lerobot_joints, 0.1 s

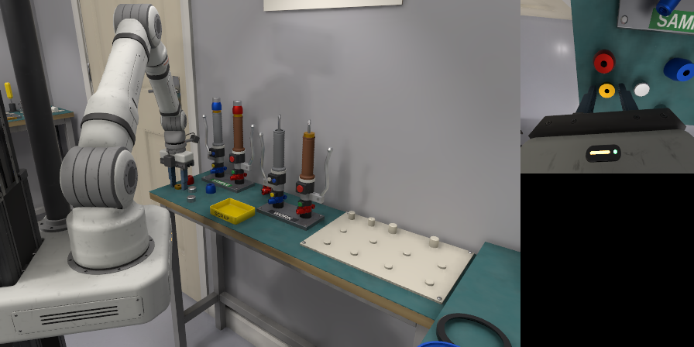R joints -76 43 102 1 35 29, 187 528 6, -1 0 -100, 73 -68 0, 41. Torso joints 419. Camera 223 -719 499, 18 92 -35, 98 -20 0
{"j1.pos": -76.3, "j2.pos": 43.0, "j3.pos": 101.9, "j4.pos": 0.6, "j5.pos": 35.5, "j6.pos": 29.0, "grip.pos": 37, "t1.pos": 419.3}

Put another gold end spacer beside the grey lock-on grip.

{"j1.pos": -76.4, "j2.pos": 43.0, "j3.pos": 101.9, "j4.pos": 0.5, "j5.pos": 35.4, "j6.pos": 29.1, "grip.pos": 15, "t1.pos": 419.3}
